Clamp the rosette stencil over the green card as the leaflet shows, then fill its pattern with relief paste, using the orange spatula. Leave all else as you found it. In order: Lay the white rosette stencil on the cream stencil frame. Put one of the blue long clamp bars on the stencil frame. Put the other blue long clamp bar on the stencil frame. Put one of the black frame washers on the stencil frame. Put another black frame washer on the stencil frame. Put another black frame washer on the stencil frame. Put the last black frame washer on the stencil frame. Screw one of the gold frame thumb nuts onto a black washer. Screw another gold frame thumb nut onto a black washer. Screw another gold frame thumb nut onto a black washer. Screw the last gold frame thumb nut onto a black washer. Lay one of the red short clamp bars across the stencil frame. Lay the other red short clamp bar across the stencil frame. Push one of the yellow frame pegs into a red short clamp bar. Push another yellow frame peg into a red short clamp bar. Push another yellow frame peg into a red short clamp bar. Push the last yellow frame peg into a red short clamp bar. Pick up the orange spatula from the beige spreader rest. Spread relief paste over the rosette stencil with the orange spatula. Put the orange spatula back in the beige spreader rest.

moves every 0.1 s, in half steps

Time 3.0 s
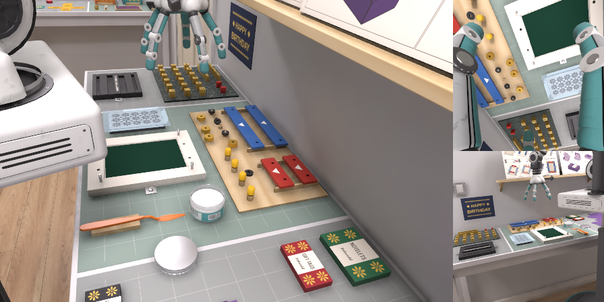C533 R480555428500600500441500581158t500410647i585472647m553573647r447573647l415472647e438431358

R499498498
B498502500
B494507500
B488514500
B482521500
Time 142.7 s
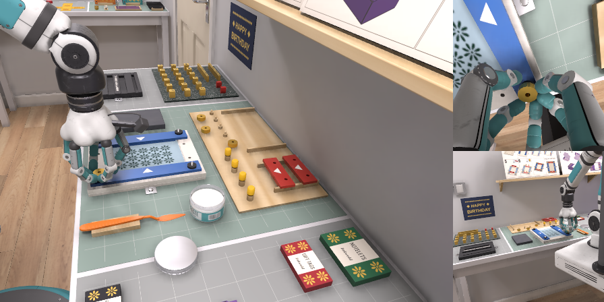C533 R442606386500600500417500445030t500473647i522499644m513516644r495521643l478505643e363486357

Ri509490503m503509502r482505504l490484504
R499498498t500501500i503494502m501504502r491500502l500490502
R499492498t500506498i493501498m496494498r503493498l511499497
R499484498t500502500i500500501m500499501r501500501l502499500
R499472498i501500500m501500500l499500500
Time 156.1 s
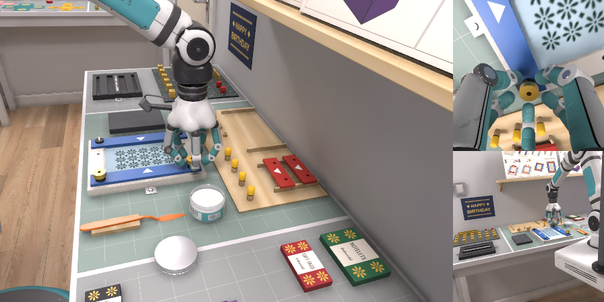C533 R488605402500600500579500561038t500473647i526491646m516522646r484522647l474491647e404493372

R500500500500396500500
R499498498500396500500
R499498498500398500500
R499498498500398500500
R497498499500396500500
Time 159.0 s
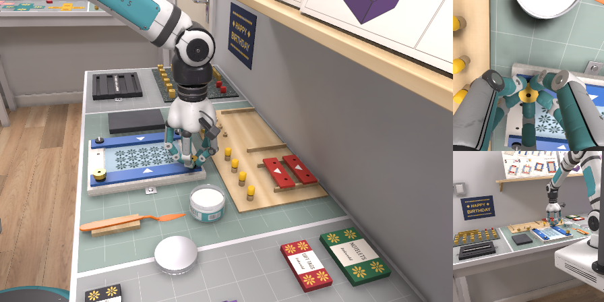C533 R488605402500600500415500552020t500483646i516494645m510515645r489515646l483494646e404493372

R499496498500606500500i482507488
R499496498500604500500
R499496498500604500500
R499496498500604500500
R499496498500604500500
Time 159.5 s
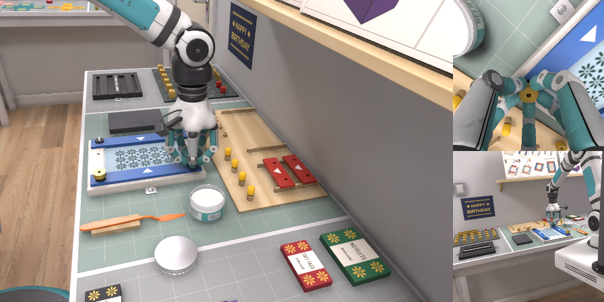C533 R488605402500600500497500600020t500483645i516494645m510515645r490516646l483494646e404493372

R499496498500604500500
R499496498500604500500
R499496498500602500500
R501496497500602500500
R501496497500604500500
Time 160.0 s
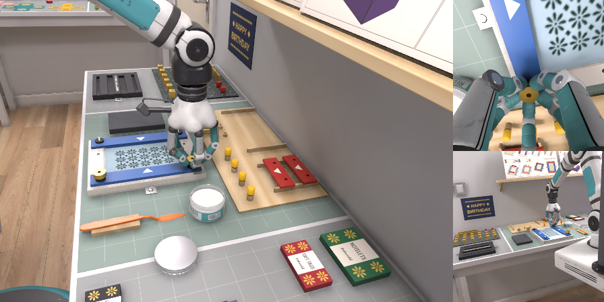C533 R488605402500600500581500558020t500483645i516494645m511515645r490515646l484494646e404493372

R501496497502604499500i482508489r510480487
R501496497502604499500
R501496497500604500500
R501496497500604500500
R501496496500604500500
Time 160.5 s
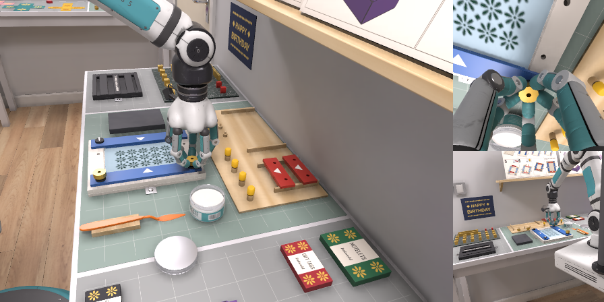C533 R488605402500600500593500464020t500483645i517494645m511515645r489515646l484494646e404493372

R501496496500604500500
R501496496500604500500
R501496496500604500500
R499496496500604500500
R499496496499604498500
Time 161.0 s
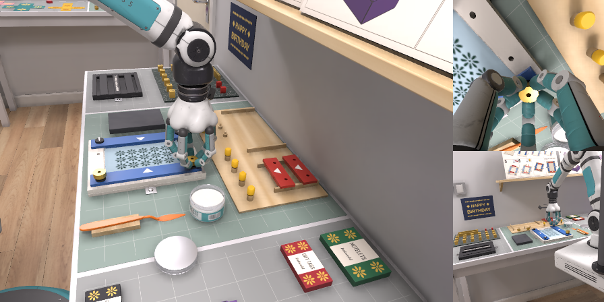C533 R488605402500600500521500402020t500483645i517494645m510515645r489515646l484494646e404493372

R499496496499604498500
R499496496500604500500i482509488r511481487l520510486
R499496496500604500500t500508495i490505494m494491494r506489493l512506493
R499496496500604500500t500501500i499500500m499499500r501499500l501500500
R499496496500582500500t500499500i500499500m500501500r499500500l500499500
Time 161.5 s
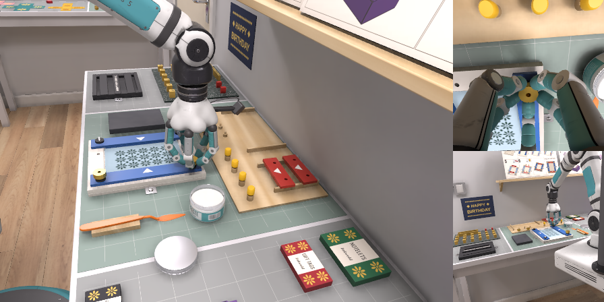C533 R488605402500600500430500429021t500482646i517494646m511515645r489515646l483494646e404493372

R499498496500528500500i501500500m500501500l500500499
R497500499500472500500t500500499m500501499r500500499l500500499
R497500499500430500500t500500499i501500499m501501499r500501499l500500499
R497500499500406500500t500496499i504499499m503503499r498504499l497500499
R499500498500400500500t500494500i506498500m504505501r497505500l494499500
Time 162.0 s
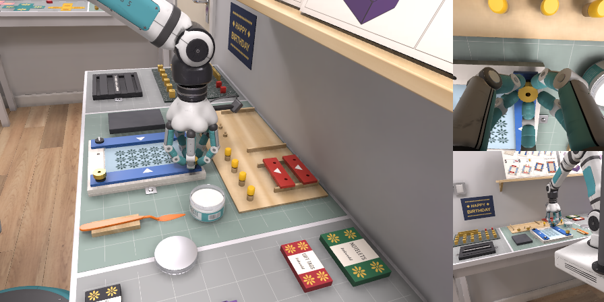C533 R488605402500600500454500411026t500479646i519493645m512517644r487517645l481492646e404493372

R499498498500400500500t500494501r497504501
R499498498500398500500t500497501i503499501m502502502
R499498498500398500500i502500501m501501501l498500501
R499498498500398500500
R499498498500398500500
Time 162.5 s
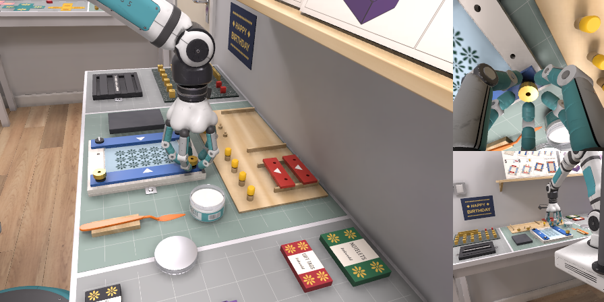C533 R488605402500600500547500412036t500474646i525492646m515521646r485521646l475491647e404493372

R497498499500400500500
R498498501500400500500
R500498500500398500500
R499500498500398500500
R499500498500400500500
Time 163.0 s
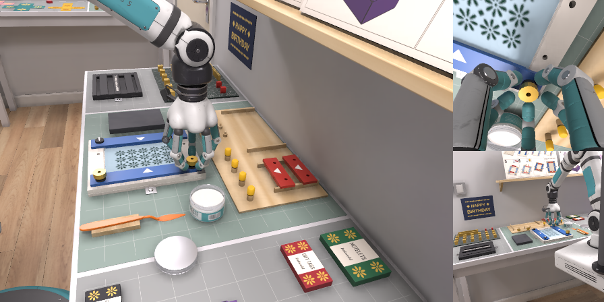C533 R488605402500600500599500489036t500474646i525492646m515521646r485521646l474491647e404493372

R499498498500400500500
R499498498500398500500
R499498498500398500500
R499498498500400500500
R497498499500400500500
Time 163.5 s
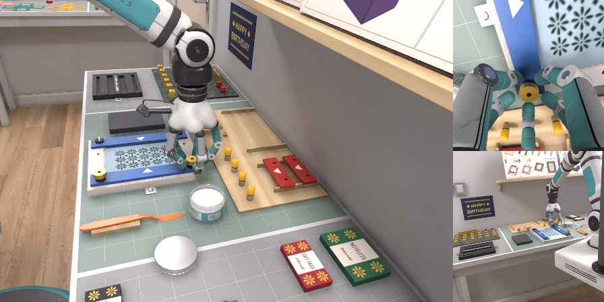C533 R488605402500600500566500575036t500474646i525492646m515521646r485521646l474491647e404493372

R497498499500398500500
R499498498500398500500
R499498498500400500500
R499498498500400500500
R500498500500398500500
